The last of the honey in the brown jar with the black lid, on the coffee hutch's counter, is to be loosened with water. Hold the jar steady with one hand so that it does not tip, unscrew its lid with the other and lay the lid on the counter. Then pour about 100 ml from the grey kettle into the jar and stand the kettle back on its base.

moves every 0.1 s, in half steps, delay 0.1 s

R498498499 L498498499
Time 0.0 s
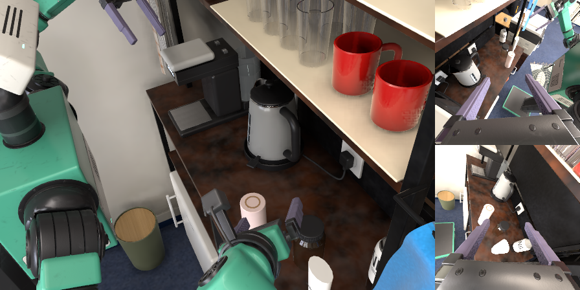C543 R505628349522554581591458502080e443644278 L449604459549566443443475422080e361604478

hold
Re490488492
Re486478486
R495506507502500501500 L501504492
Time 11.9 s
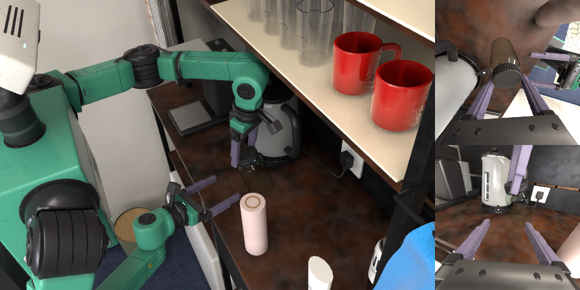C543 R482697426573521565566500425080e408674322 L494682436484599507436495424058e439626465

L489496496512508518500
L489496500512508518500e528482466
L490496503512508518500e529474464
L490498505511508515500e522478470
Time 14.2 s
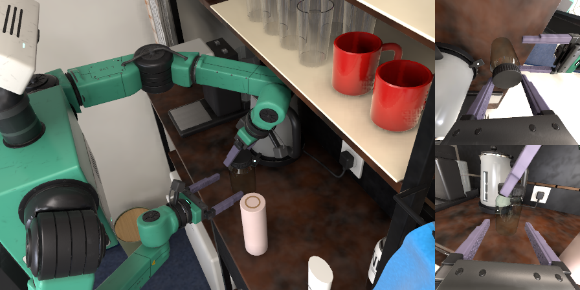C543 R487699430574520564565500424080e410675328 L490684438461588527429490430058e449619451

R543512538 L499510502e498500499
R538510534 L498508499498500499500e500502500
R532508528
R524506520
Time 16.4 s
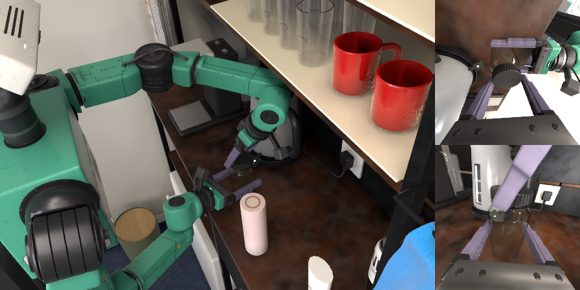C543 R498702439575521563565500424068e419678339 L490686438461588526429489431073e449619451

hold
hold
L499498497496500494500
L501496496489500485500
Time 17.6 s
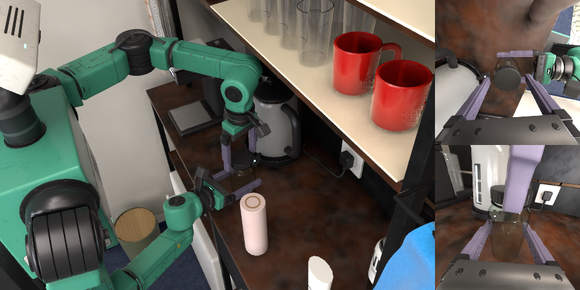C543 R498702439574521563565500424068e419678339 L493684436498600502425500434080e433619472

L501498498496584499500
L501500498500592500500
L499500497500592500500
L497500497500594500500
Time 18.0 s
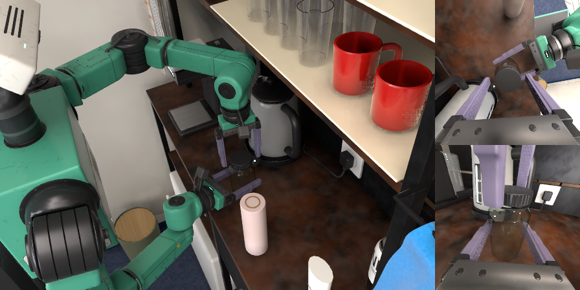C543 R498702440574521563565500424068e419678339 L493684435500600500401500490080e432619473

L496500499500594500500
L498500499500594500500
L499500497500592500500
L499500497500592500500
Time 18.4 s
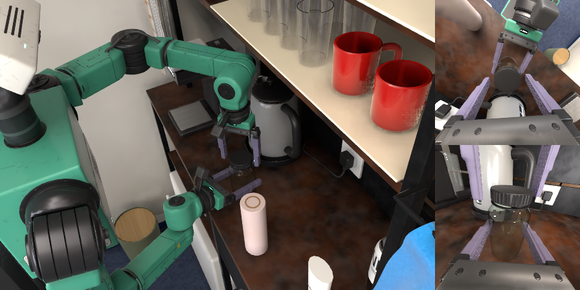C543 R498702440574521563565500424068e419678339 L493684436500600500418500558080e432619473

L499498497501594498500
L499498497501594498500
L499500497500594500500
L499500497502592501500
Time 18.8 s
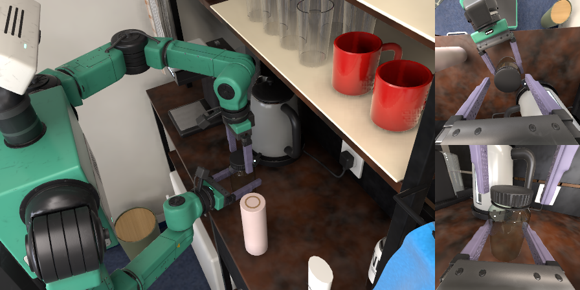C543 R498702439574521563565500424068e419678339 L493685435501600500476501597080e432619473

L499498497500572500500
L498498499500534500500
hold
hold
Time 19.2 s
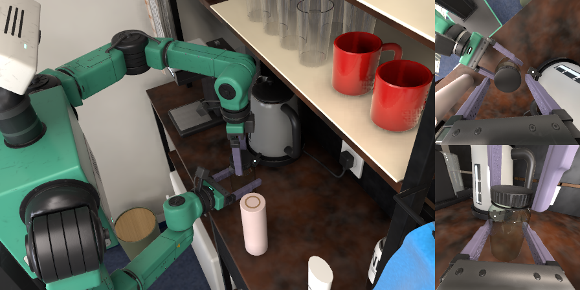C543 R498702439574521563565500424068e419678339 L493685435500600499517501599080e432619473

L499498497501500498460
L499498497501500498460
L499498497500500500460
L499498497500500500460
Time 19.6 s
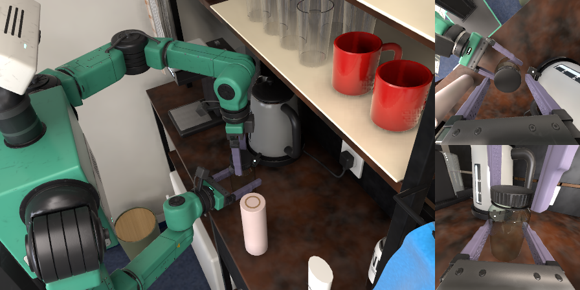C543 R498702439574521563565500424068e419678339 L493685435501600500517500599061e432619473

L497498497500500500490
L497498497500500500490
L499498497500500500490
hold
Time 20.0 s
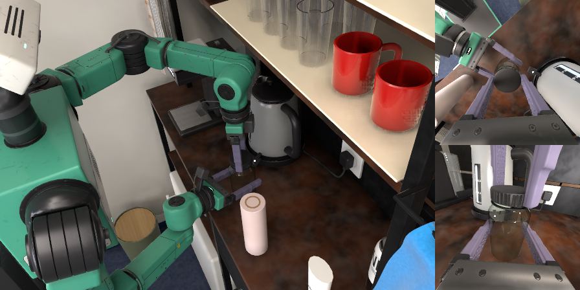C543 R498702439574521563565500424068e419678339 L493685435501600500517500599058e432619473

hold
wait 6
L497498497500458500500e503490499
L497498497500414500500
L500498496500396500500
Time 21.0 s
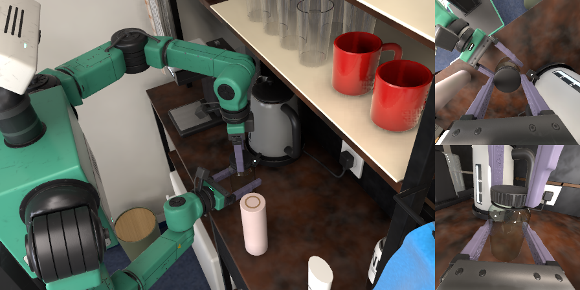C543 R498702440573521565566500425068e420678338 L493685435501600500487500599058e432618473

R501498498 L499498497500396500500
L499498497500398500500
L499498497498398499500
L499498497498398499500
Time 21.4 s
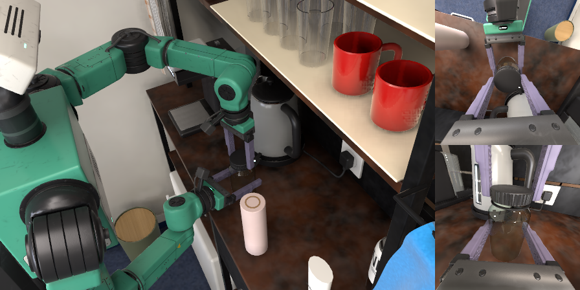C543 R498702439574521564565500424068e419678339 L493685435500600501421500561058e432618473

L499498497500398500500
L499498497500400500500
L499498497500400500500
L497498497501398498500
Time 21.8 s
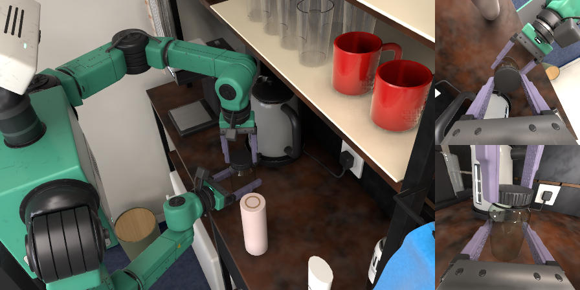C543 R498702439574521564565500424068e419678339 L493684435499600501401499489058e432619473

L497498497501398498500
L499498497500398500500
L499498497500400500500
L499498497501400498500
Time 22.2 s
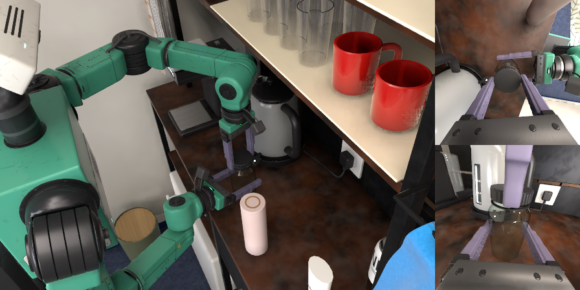C543 R498702439574521564565500424068e419678339 L493684435499600500429500429058e432619472

L499498497501398498500
L499498497500398500500
L499498497500398500500e503492499
L499498497502400501500
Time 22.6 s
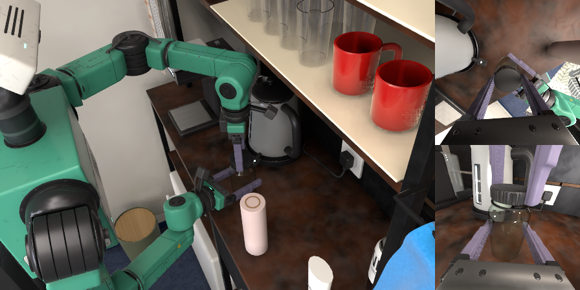C543 R498702439574521564565500424068e419678339 L493684435499600500508500400058e432619473

L499498497502400501500
L499498497503398499500
L497498497501398498500
L497498497500398500500
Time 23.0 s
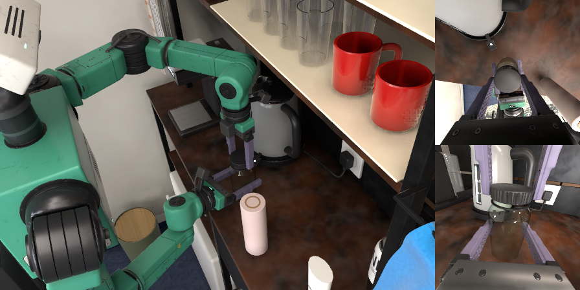C543 R498702439574521564565501424068e419678339 L493684435500600500568500427058e432619473

L499498497500400500500
L499498497502400501500
L499498497501398503500
L499498497500398500500
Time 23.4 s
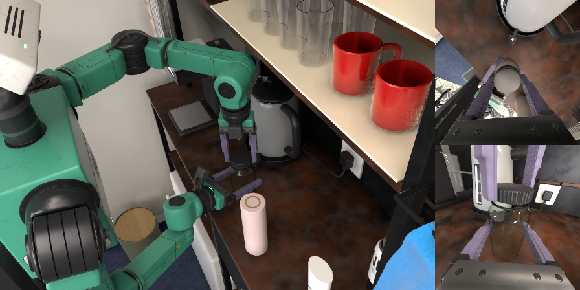C543 R498702440574521564565500424068e419678339 L493684435500600500600500504058e432620473

L499498497500400500500
L499498497500400500500
L499498497500406500500
L499492497500442500500
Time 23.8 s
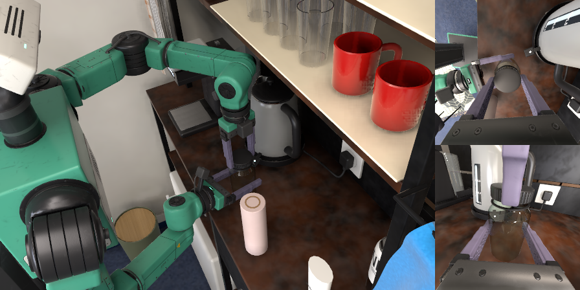C543 R498702439574521563565500424068e419678339 L493684435500600500576500565058e432620473

R499498497500500500500 L497486497500480500500
L497480497
L498476499500500500500
L498484499
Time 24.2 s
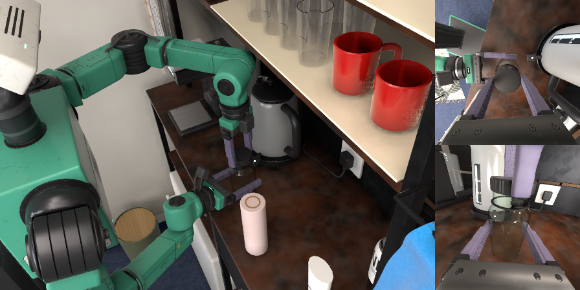C543 R498702439574521563565500424068e419678339 L493680435500600500564500577058e432619473

L499494497
hold
hold
L479490520500510500500
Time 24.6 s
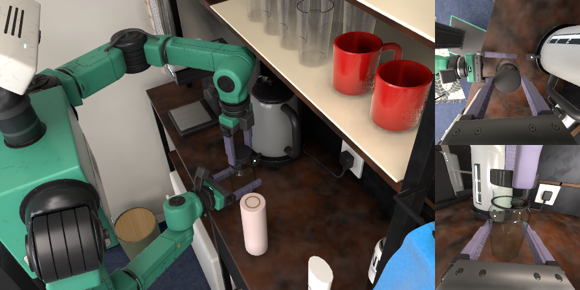C543 R498702439574521563565500424068e419678339 L493680435500600500564500577058e432618473

L460484542500520500500
L443496557500526500500
L434516560500528500500
L436534550499532502500
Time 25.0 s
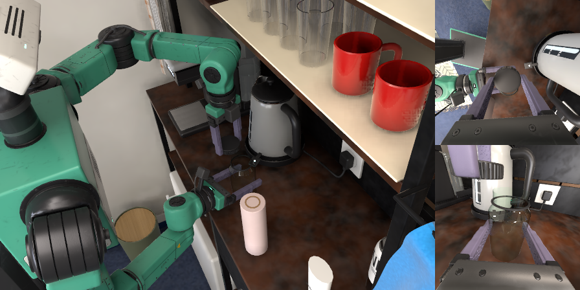C543 R498702439574521563565500424068e419678339 L484679445501600499575500566058e423618479

L441544535501534503500
L453548516502534501500
L465552501500534500500
L477556498500534500500
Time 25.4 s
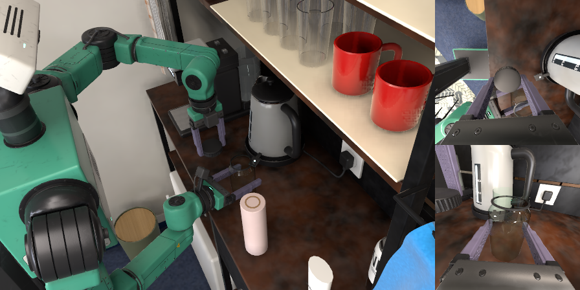C543 R498702439574521563565500424068e419678339 L472691452500600499591500542058e409622485

L488556498500534500500e498510499
L494560504500534500500
L498562512500532500500
L498558512501524498500
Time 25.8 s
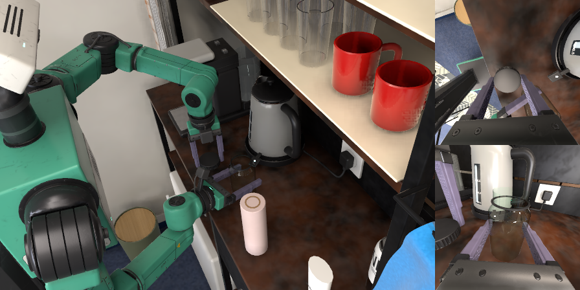C543 R498702439574521563565500424068e419677339 L470703453499600499598501520058e409624485

L497550507501516498500
L499538504
L500526500501502498516
L499512497
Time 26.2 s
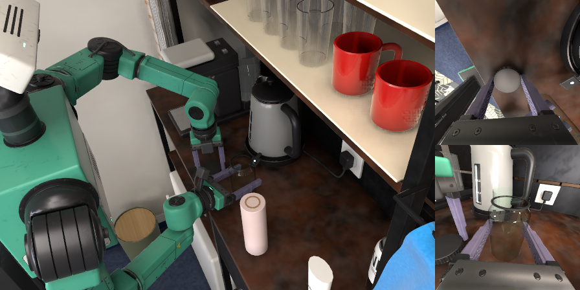C543 R498702439574521563565500424068e419677339 L470713455499600499600501510058e409628484

L499502497
hold
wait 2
L499478497
L501460498502500501473
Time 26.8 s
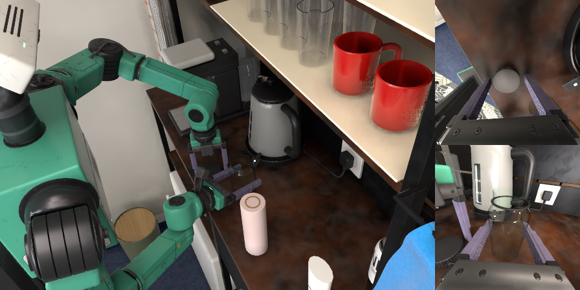C543 R498702439574521563565500424068e419677339 L470714455500600499600500510074e409628484

L507448503509508499500
L516442508518516498500
L524438509525520501500
L529440509528522505500
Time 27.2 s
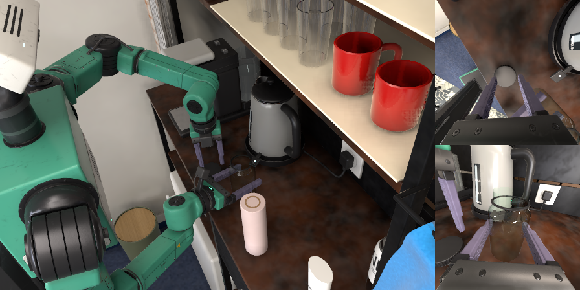C543 R498702439575521563565500424068e419677339 L472704456501600506600499504047e410625484

L529444507529524507500
L528446505531524508500e553470480
L527450502529524509500
L528454500528526511500
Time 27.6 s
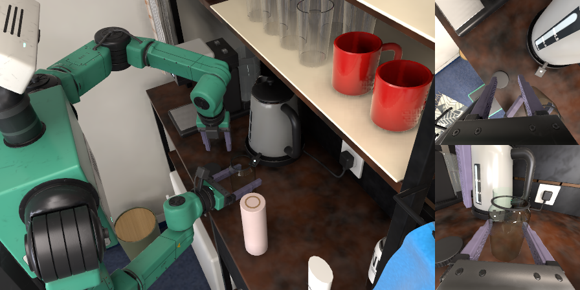C543 R498702439574521563565500424068e419677339 L480690458500595530599505484047e423618479

L526458499526526510500
L522460498526526510500
L521464495525526512500
L524466494523528513500
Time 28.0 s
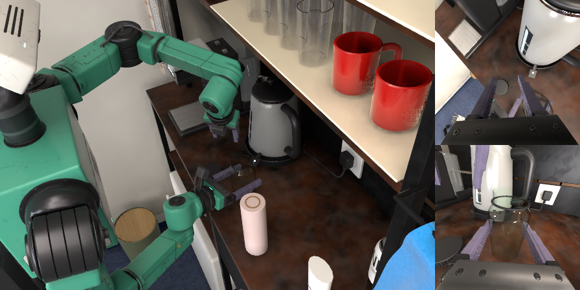C543 R498702439574521563565500424068e419677339 L485681458500588548593518467047e432613473

L524468494523528513500
R498498499 L520470493523528513500
L520472493523528513500
L520474493521528512500
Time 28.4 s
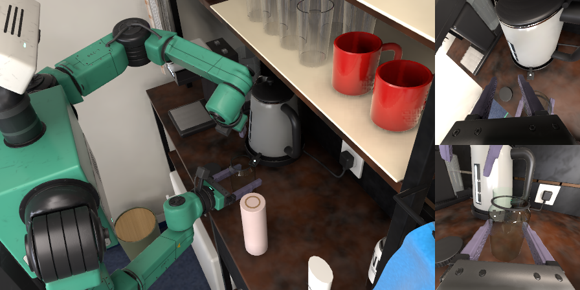C543 R498702439574521563565500424068e419677339 L490676457503580560583532454047e437611468

L520476493520528514500e524470466
L520478493522528515500e523466464
L521478491522528515500
L521480491520528514500
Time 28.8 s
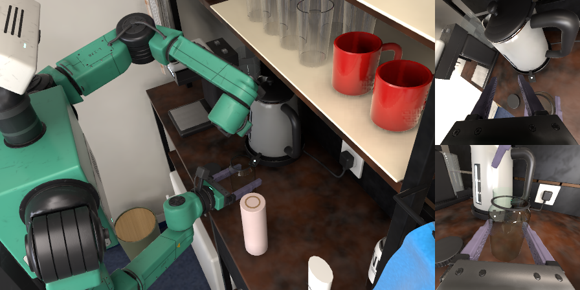C543 R498702439574521563565500424068e419677339 L496670456510568573565551444047e443604460

L521482491520528514500
L521484491521528512500
L519486490523528513500
L519488490523528513500
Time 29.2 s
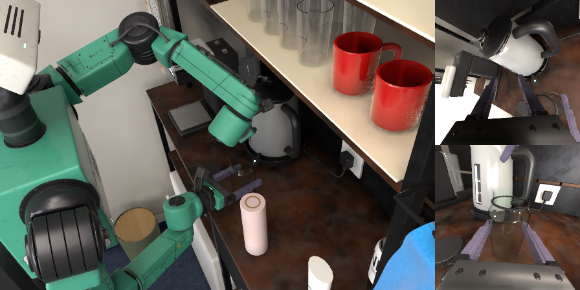C543 R498702439574521563565500424068e419677339 L501667454519557580547566441047e446602454

L521488491523528513500
L521490491524528511500
L521492491524526511500
L523492490524526511500
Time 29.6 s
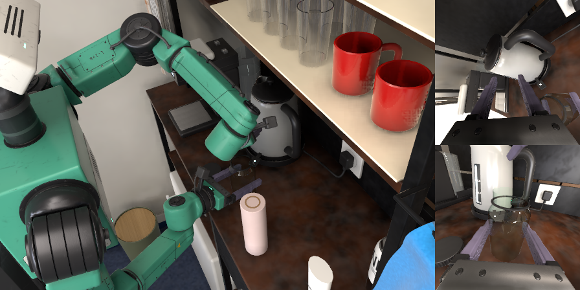C543 R498702439574521563565500424068e419677339 L505665452530546583530579446047e447601451

L523494492524526509500
L523496492527526508500
L523496492527526508500
L523498492528526506500
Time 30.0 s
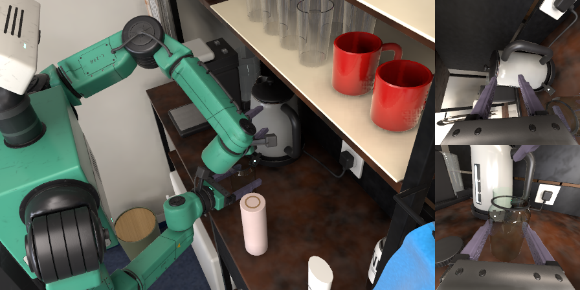C543 R498702439574521563565500424068e419677339 L511664450545531584512591460047e450600445

L524500494528524505500
L523502496528522505500
L524504499531522503500
L523504501532520502500
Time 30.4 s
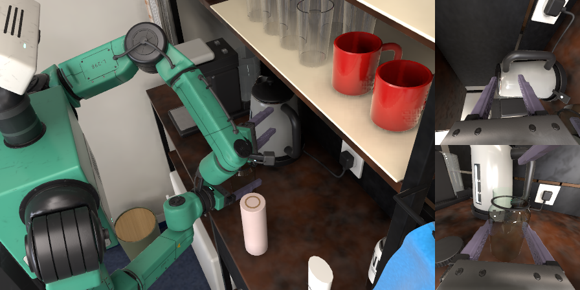C543 R498702439574521563565500424068e419677339 L517664450559515580502598480047e452602440

L521502502529514503500
L516500504523510502500
L507500503513506501500e503514497
L500500500504502500500e500510504
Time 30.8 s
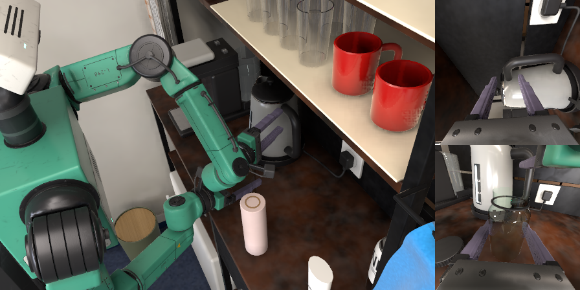C543 R498702439574521563565500424068e419677339 L521665450566501575500600499047e453606437

hold
hold
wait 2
L497498501
L497498503
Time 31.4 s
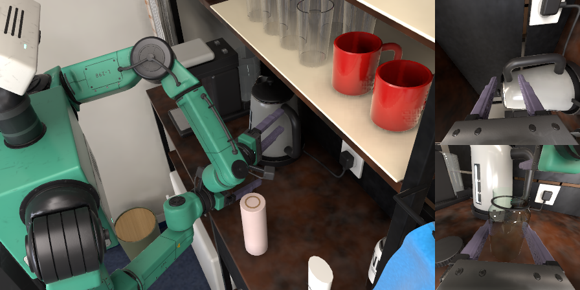C543 R498702439574521563565500424068e419678339 L521665450567500575500600500047e453606437

hold
hold
hold
L511498515
L524498531500498500500
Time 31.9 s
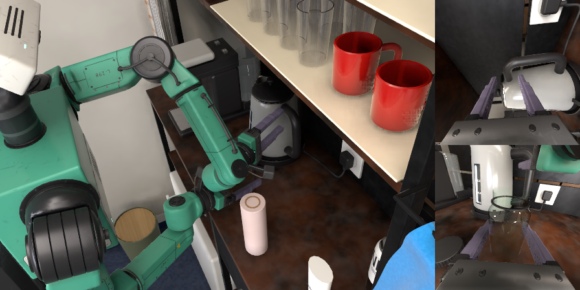C543 R498702439574521563565500424068e419678339 L521665451567500575500600500047e453606437

L530498538
L530500538
L524498531
L517498522
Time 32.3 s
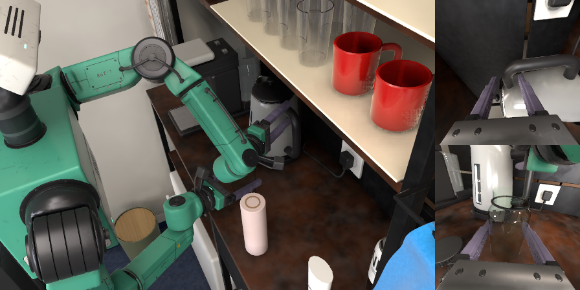C543 R498702439574521563565500424068e419678339 L528665459566500575500600500047e452608439

L509498510
hold
hold
L498496499500500500460
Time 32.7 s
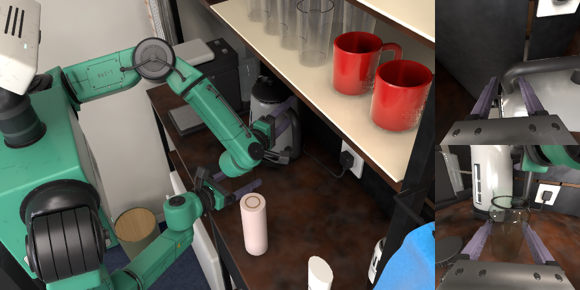C543 R498702439574521563565500424068e419678339 L531665462566500575500600500047e452609440

L498496499500500500460
L498498499500500500465
hold
hold
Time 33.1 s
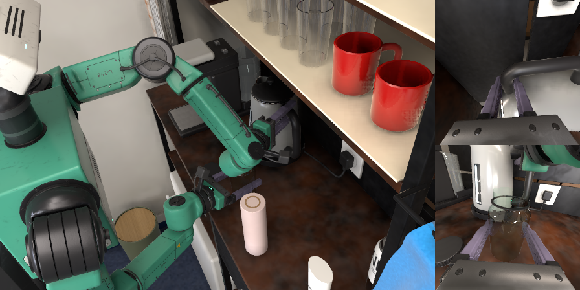C543 R498702439574521563565500424068e419678339 L531666462566501575500600499025e452608441

L498490499
L498484499
L496474499
L496466499
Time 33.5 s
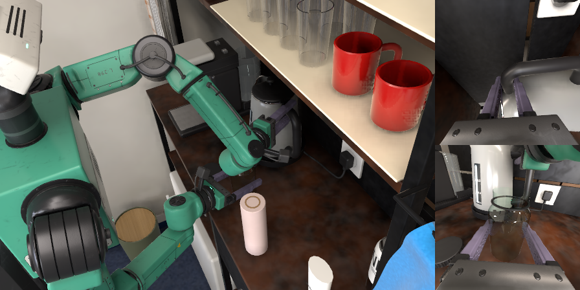C543 R498702440574521563565500424068e419678339 L531664462566503575500600497025e452606441

L496464499
L497462497
L497468497
L497474497
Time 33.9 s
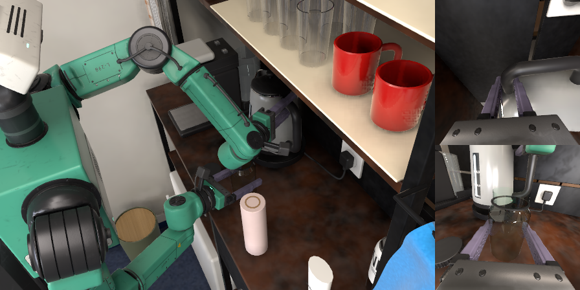C543 R498702440575521563565500424068e419678339 L531658462566502575500600497025e451602442

hold
L496488499508500501500
hold
L497492497508500501500
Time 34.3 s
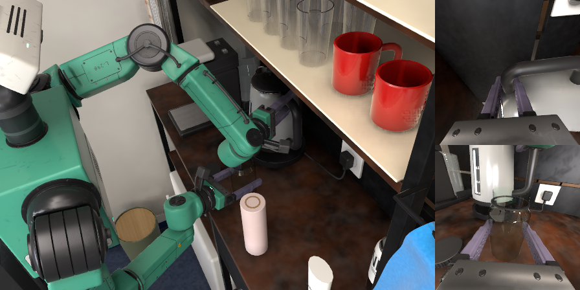C543 R498702440574521563565500424068e419678339 L531658462566501575500600498025e451602442

L495492496508500501500
hold
L497488497
L499474497504498501500
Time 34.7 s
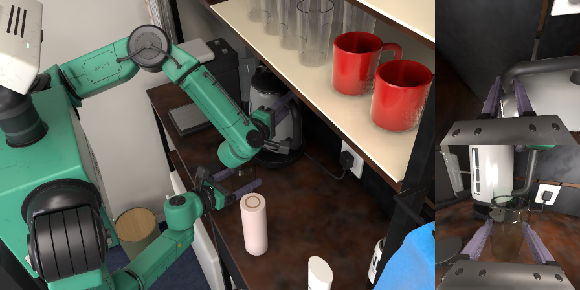C543 R498702440575521563565500424068e419678339 L531658462566500575500600499025e451602442

L503458499501496498500
L503444499496498494500
L502436501490500492500
L497436503487502490500
